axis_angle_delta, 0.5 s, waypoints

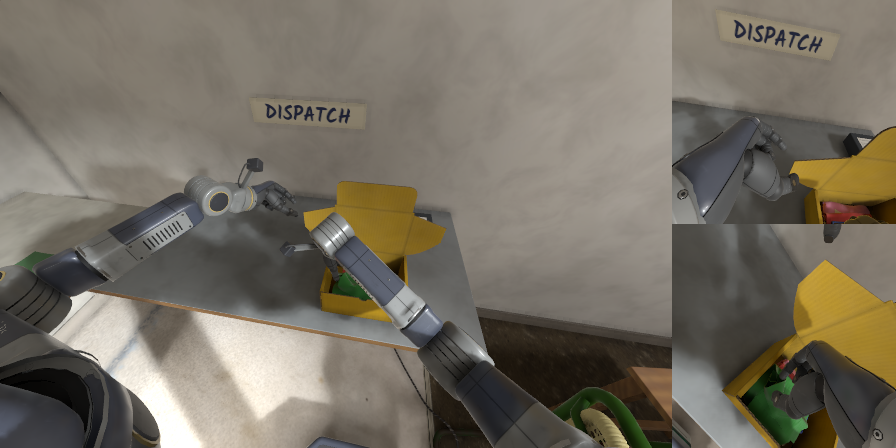R 522 89 130, -14 -17 -98, 95 24 -18, 10, tips 15 29 124, 15 65 125, 7 44 74, -10 41 66, -21 39 59. L 623 228 266, 24 -67 -71, -94 -34 0, 24, tips 15 -19 124, 15 -74 125, 6 -43 74, -9 -40 66, -21 -39 60. Base. Head 10 42. Camera 116 17 687, 73 13 -67, 17 -98 0

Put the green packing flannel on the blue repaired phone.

right position: -0.1 -0.8 -5.2; rotation: 0.32 0.05 -0.94 10.3; gripper: 1.1; thumb: 0.0 0.0 0.0; index: 0.0 0.0 0.0; middle: 0.0 0.0 0.0; ring: 0.0 0.0 0.0; little: 0.0 0.0 0.0
left position: 0.0 0.0 0.0; rotation: 0.03 -0.90 -0.43 0.2; gripper: 2.5; thumb: 0.0 0.0 0.0; index: 0.0 0.0 0.0; middle: -0.1 0.0 0.0; ring: 0.0 0.0 0.0; little: 0.0 0.0 0.0
base: 0.0 0.0 0.0
